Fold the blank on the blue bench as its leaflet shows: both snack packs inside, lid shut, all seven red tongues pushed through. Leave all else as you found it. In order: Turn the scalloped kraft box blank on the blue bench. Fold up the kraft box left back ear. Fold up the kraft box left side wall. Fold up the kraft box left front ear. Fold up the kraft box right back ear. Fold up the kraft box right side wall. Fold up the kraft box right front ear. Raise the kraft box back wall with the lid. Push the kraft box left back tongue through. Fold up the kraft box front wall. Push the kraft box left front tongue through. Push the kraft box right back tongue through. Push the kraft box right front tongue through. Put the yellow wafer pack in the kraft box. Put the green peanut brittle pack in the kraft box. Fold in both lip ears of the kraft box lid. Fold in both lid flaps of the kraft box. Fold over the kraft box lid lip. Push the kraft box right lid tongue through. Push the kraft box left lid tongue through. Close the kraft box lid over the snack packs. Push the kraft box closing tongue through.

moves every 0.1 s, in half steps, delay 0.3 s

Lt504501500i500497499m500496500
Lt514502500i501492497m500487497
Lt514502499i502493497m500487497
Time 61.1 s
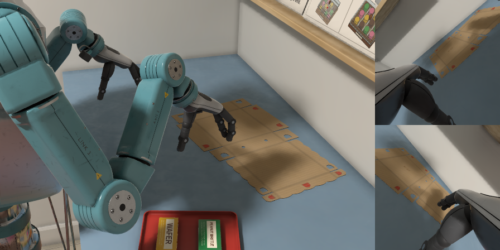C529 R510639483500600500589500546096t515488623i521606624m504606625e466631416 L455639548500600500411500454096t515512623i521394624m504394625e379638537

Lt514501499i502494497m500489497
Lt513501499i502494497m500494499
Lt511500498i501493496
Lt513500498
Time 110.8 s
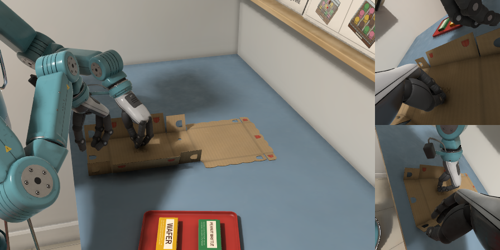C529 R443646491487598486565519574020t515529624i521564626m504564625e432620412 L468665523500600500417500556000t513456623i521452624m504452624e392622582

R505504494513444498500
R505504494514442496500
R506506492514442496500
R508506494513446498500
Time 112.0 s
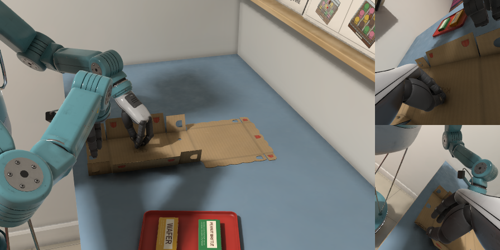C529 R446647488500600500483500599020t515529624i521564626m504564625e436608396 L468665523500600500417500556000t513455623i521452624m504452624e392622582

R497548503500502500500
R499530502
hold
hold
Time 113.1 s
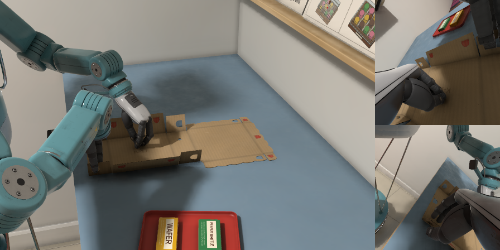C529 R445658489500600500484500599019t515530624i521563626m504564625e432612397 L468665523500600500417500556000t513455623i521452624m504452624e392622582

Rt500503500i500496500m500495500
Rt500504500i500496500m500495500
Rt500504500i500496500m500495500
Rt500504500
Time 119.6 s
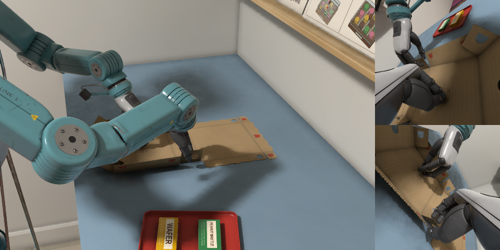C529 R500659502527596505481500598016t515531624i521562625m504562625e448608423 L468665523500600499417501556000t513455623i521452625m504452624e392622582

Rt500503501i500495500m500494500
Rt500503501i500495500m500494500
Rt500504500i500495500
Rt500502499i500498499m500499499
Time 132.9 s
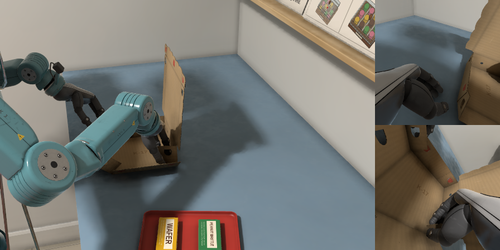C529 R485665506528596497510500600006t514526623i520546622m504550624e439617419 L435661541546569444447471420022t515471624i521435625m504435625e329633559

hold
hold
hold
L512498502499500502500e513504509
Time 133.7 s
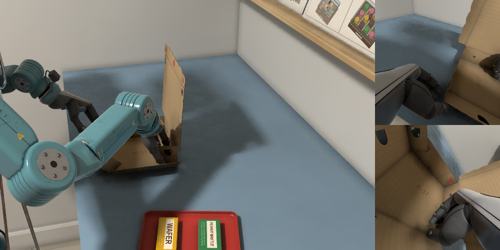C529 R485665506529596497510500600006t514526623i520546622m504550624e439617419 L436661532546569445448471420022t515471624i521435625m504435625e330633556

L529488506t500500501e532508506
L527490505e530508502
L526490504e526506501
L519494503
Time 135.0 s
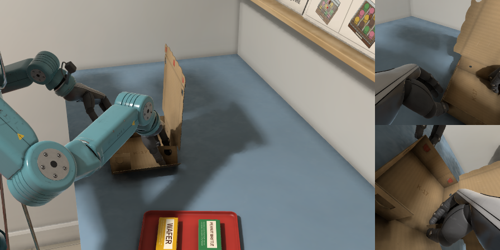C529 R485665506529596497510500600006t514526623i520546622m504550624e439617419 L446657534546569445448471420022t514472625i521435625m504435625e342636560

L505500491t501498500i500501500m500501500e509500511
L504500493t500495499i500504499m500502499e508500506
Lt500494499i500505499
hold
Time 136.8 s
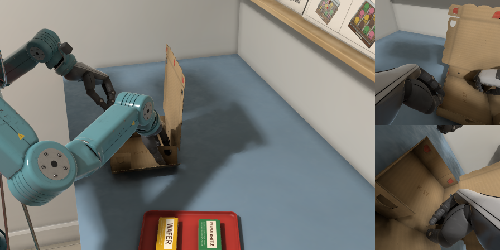C529 R485665506529596497510500600008t514525623i520545622m504550624e439617419 L447643533536575445432480429000t514454620i522446623m504446623e354635571

R501502498500500500500 Lt501492497i499506498m500502499
Lt502480492i498513494m501505497
R502502501t503500501 L500500500t504470485i498519490m501509495
Rt502503500 Lt504471485i499519490
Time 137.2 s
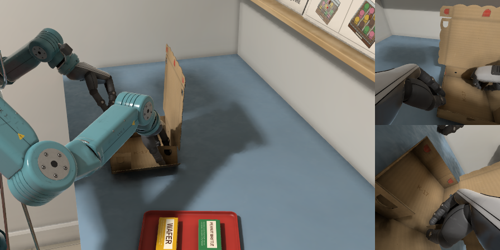C529 R485665506529596497510500600008t514525623i520545622m504550624e439617419 L448643533534576445429482432000t515458625i522446626m504448625e355635572

Rt501504500
Rt501504500 Lt504476487i499517492m500507497
R500510497502500501500 L507500498510516498500t503483492i500512495m499504498
R498522493 L515498494524538497500t502491495i501507497m499502499
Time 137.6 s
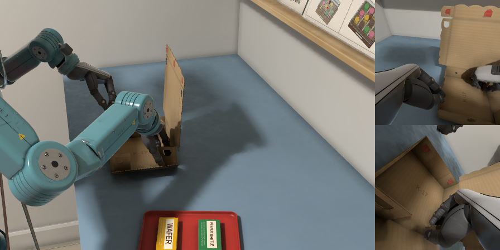C529 R485665506529596497510500600011t515522624i520547623m504550624e439617420 L448643533534576445429482432000t514453623i521448625m505450624e355635572

R498524493500500503500 L522498492529550496500t501500499i502502500m500499501
R500524494t501503500 L524500494527550496500t500503499i500499500m500498501
R500524494500500503500 L524498494524546497500t500502500
L522498492524546497500
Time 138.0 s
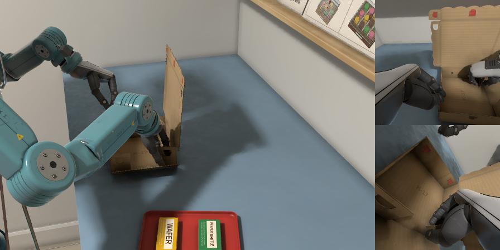C529 R485665506529596498510499599010t514524624i520547623m504550624e439617419 L449643532526582449417491444000t514454622i522448625m503449624e358634576

Rt501502500 L522498492525546495500t500498500i500501500m500501500
L521498494525546495500t502486495i499509497m501505498
L521498491525546498500t503476488i498516492m501508495
L521498491525546498500t503479489i498514493m501507496
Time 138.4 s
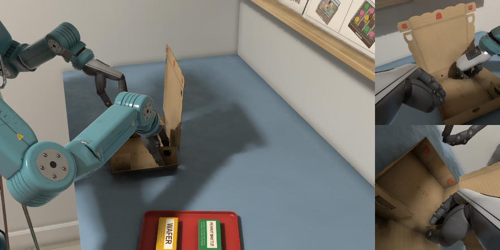C529 R484665506528596497510500599010t514524624i520547622m504550624e439617419 L453643531511590459403501475000t514457623i523447625m503448625e369629585

L521498491525546495500t502490495i496505497m501504498
L521500491525544495500t499505502i498495503m501500500
L521500491524544497500t498512504i499492504m500498501
L519500490524546497500i500494503m500498501
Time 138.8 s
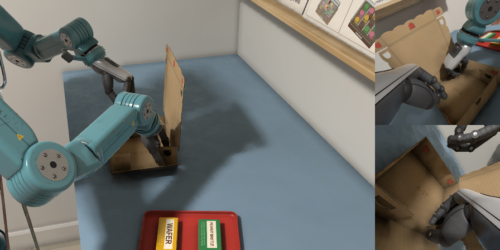C529 R484665506528596497510500599010t514524624i520547622m504550624e439617419 L457642530502597475401505510000t515444617i524456621m504451623e379623590

L520508486523542498500
L521522478520534498500t498511503i501495502m500498501
L520550473513522498500i502495502
L519578469t497511503i502494502
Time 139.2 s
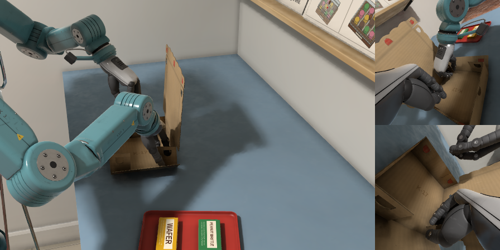C529 R484665506528596497510500599010t514524624i520547622m504550624e439617419 L460643529500600493410503543000t514445617i523451624m504450624e389617592

L512590476t497511503i502494502
L508584488
L503560497t496511503i502493503
L503532500t496516504i503491503m499497502
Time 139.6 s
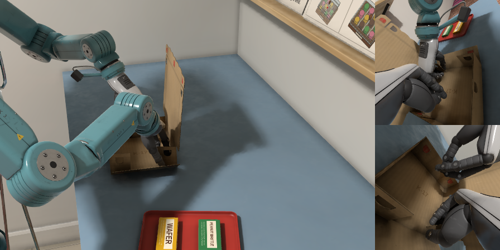C529 R484665506528596497510500599010t514524623i520547622m504550624e439617419 L464655523500600501416499555000t514447617i523452624m504451624e394617587

L503516500t496519504i503493503m499497503
L502512501
Lt496518504
L499512502t496518504
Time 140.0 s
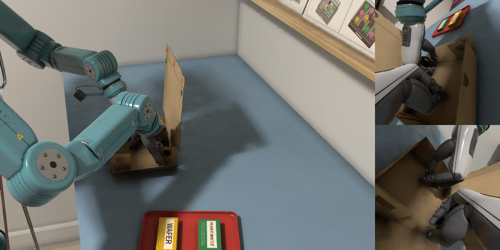C529 R484665506528596497510500599010t514524623i520547622m504550624e439617419 L465665522500600500416500554000t514449616i524452625m504452623e391621584

hold
Lt500508502i501495502m500498501
Lt502492499i500503499m501502499
Lt504480494i498511496m501506497
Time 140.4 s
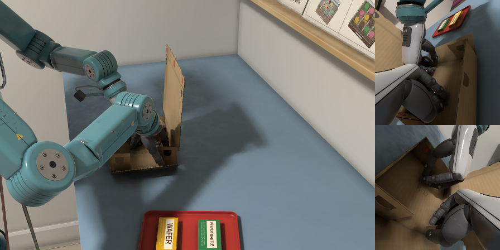C529 R484665506528596498510500599010t514524623i520547622m504550624e438617419 L465665522501600500416501554000t511467619i524452625m503452625e391621584

Lt505474491i497515493m501508496
R501520496t500498500 Li496510495m500506496
R501506496t500499500 Lt502492497i499504498m500503498
R500482494m500501500 Lt503499500i503501500m501500500
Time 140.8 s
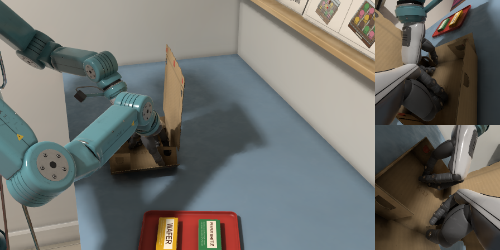C529 R484665506528596498510499599009t514524623i520547622m504550624e438617419 L465665522501600500416501554000t513460618i524457623m504454623e391621584

R495444493t500498500i500502500m500502500 Lt502507502i504495502m501497502
R491414489503502503500t500497500i500503500m500503500 Lt500509503i501491503m500496503
R490420481505510510500t500497500i500503500m500503500 Li501492503
R493440471507518519500
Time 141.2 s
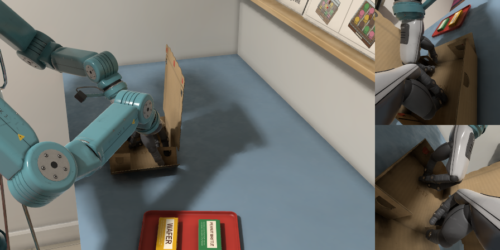C529 R484662505527596497510500599010t514523623i520547623m504550624e439617418 L465665522501600500416501554000t512459619i522458623m504454623e391621584

R498462459513528532500t501501500i500508501m500505500 Lt502495499i501499501m500499501
R504478451516536540500t501503501i500511502m500510501 Lt503482494i499507496m500503498
R506484450516540543500t501505501i501511502m500510501 Lt505474490i498513493m501506497
R506486450516542543500t501505501i501507502 Lt504479492i498511494
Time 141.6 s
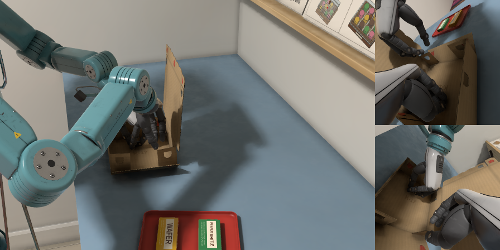C529 R482647500518598499520497598017t514520623i520550623m504554624e441613413 L465665522501600500416501554000t512467621i522455624m504453624e391621584

R504486449516540543500t501505500 Lt503490497i499505498m501503499
R506492453519540540500t500504500i500502501 Lt503498499i503501500m500501500
R513512463526538538500t500503500i500501500 Lt502506501i503496502m500498501
R518532473533538533500 Lt500509502i501493503m499496502
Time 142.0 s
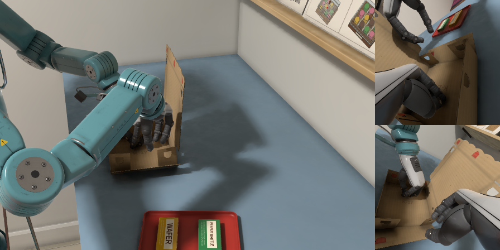C529 R482643490488599511549496587023t515525624i521563625m504564625e438612406 L465665522501600500416501554000t511459619i519456623m504453624e391621584

R519538477535538530500
R519540477535538530500 Li501494502
R521542478537536531500 Lt502494499i501500500m500500501
R521548484533534526500 Lt503482494i499507496m501504498
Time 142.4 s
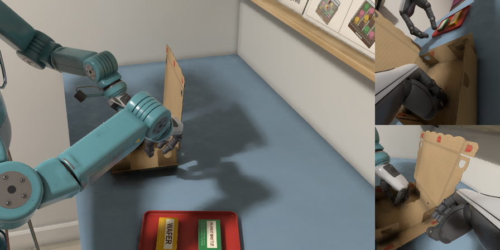C529 R484646483469588536572497569020t515529624i521564625m504564625e432614400 L465665522501600500416501554000t512465621i522455624m504452624e391621584

R521564500523524517500 Lt504474490i498513493m501506497
R518568510511512509500 Lt503482493i498509495m500504498
R511544509 Lt502492497i499503498m500502499
Lt503501500i503499501m500499501
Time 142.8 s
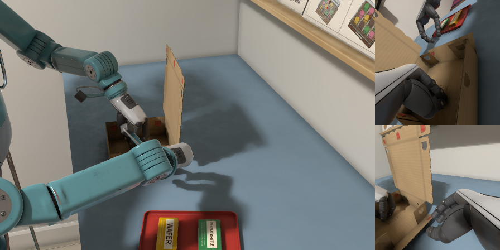C529 R488655480465568564588499548020t515529624i521564625m504564625e423620399 L465665522501600500416501554000t513461620i523457623m504454623e391621584

Lt503508502i505494503m500496502
Lt501508502
hold
R497500510 L499514502t501501500i501495501m500498501
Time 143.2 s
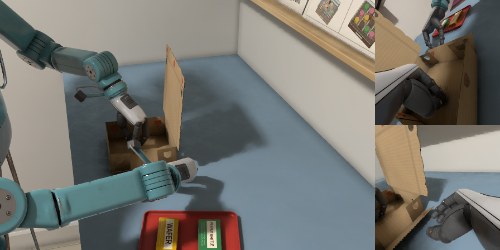C529 R490662482465565567589500546020t515529624i521564625m504564625e422623405 L465665522501600500416501554000t512461620i521455624m504453623e391621584

R490498521498504499500 L499518502t502488496i500503498m500502499
R488492529 Lt504477491i499510494m501505497
R493490530 Lt504473490i498512493m501506497
R497488531 Lt505477491i500511493
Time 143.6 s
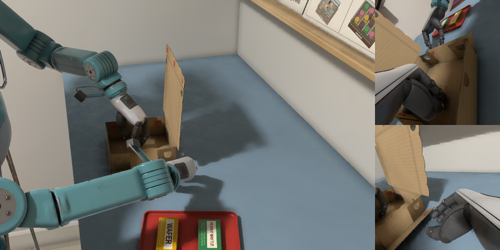C529 R489662483466566567589500545020t515529624i521564625m504564625e422623405 L465665522501600500416501554000t513467622i521455624m504452623e391621584

R495490530
R495494527 Lm500506497
R496496526
R496498523i500501500 Lt507478491i500512493
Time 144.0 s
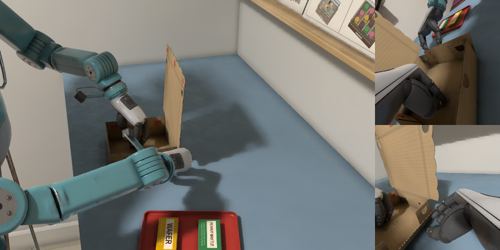C529 R487659490467566567590500544020t515529624i521564625m504564625e422624406 L465666522501600500416501554000t511461621i519457622m505453623e391621584

R497498519
R500500513
R499500510 L496516502
R501502508
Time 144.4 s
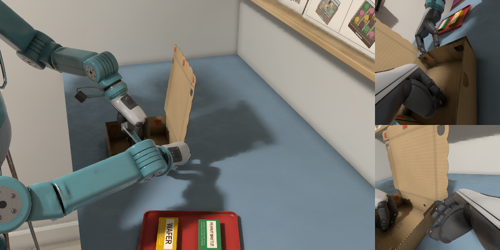C529 R486659494467566567590500544020t515529624i521564625m504564625e422625408 L465666522501600500416501554000t511460621i520457622m503454623e391621584

R500502506i501502501
R501500496
R503500484i501503501
R506500481
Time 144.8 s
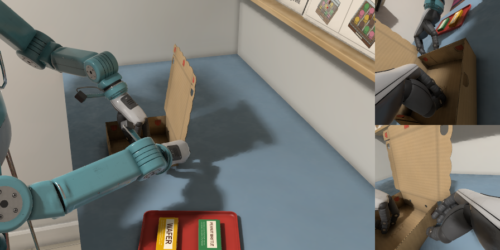C529 R486659496468566567590500544019t515529624i521563625m504564625e422625409 L465666522501600500416501554000t511459621i520457622m503454623e391621584

hold
hold
Ri500499500
hold
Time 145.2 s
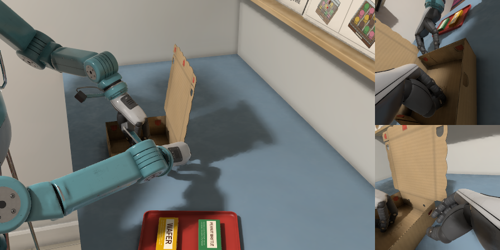C529 R487658493467566567590500544021t515529624i522565626m504564625e422625408 L465666522501600500416501554000t511459621i520457622m503454623e391621584

R491502495
R459502481
R426504466
R412502468
R409500478
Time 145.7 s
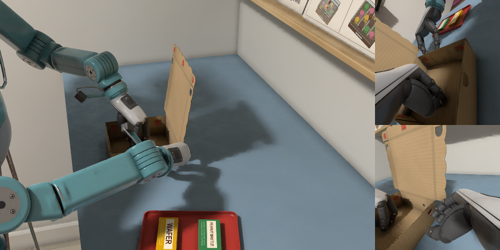C529 R486659492467566567590500544020t515529624i522565626m504564625e422625407 L465666522501600500416501554000t511459621i520457622m503454623e391621584

R406502491
R416502497
R453500500
hold
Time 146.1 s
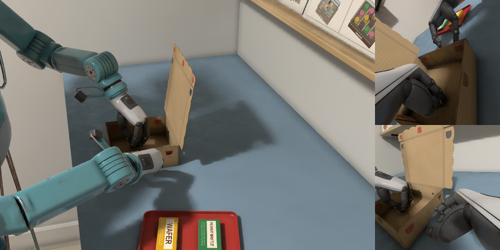C529 R468659486468567567590500544020t515529624i522565626m504564625e408624395 L465666522501600500416501554000t511459621i520457622m503454623e391621584

R502500501
hold
hold
R502502507502498501500
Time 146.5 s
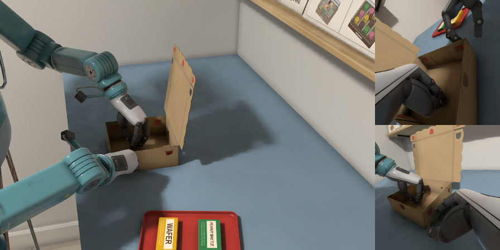C529 R457659486468566567590500544020t515529624i522565626m504564625e400623391 L465666522501600500416501554000t511459621i520457622m503454623e391621584

R504502517500496503500
R503500518
R502500513
R499502510
R499502510i500501500
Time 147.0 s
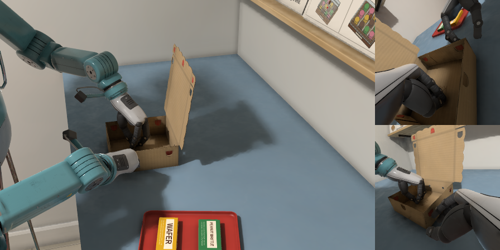C529 R457659487466566567589500545020t515529624i522565626m504564625e402624392 L465666522501600500416501554000t511459621i520457622m503454623e391621584

Ri500502500
hold
R498500499i500504501
R502500486
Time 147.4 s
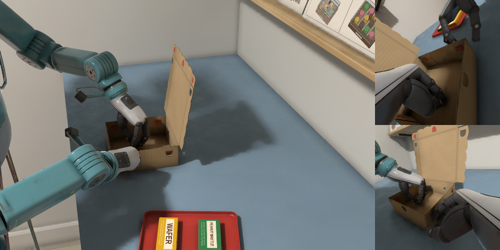C529 R458659489466566567589501545019t515529624i521562625m504564625e402625394 L465666522501600500416501554000t511459621i520457622m503454623e391621584

R503500484i501504501
Ri500501500
Ri500499500
hold
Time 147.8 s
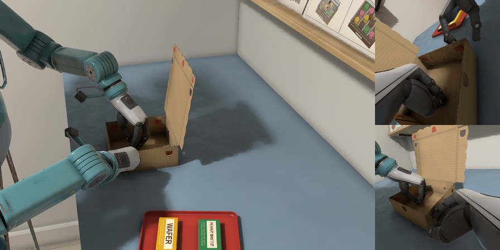C529 R457659488465566567589501546020t515529624i521565625m504564625e402624393 L465666522501600500416501554000t511459621i520457622m503454623e391621584

hold
R508492478498502499500t500496500i500504500m500504500 L496500502t506481493i499511494m501505498e502494507
R516482459491504498500t500490500i500509500m500510500 L496478502t505491498i500501499m501498500
R524474465472510492500t500486500i500514500m500514500 L498440506t504507502i500490501m500487502
R530470483455518488500t500486500i500514500m500514500 L497408513t503516504i501481503m501480503
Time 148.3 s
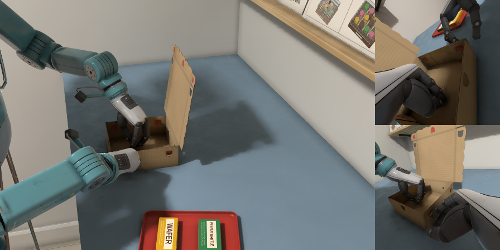C529 R458659487465566567589501546020t515529624i521565626m504564625e402624392 L465666522501600500416501554000t511459621i520457622m503454623e391621584

R536466491446524486500 L493400530t503516503i501478503m500484502
R541466492445526485500 L488408545i500486501m501491500
R541468492445526485500 L483414557
R539470491445526485500 L482416561497498500500
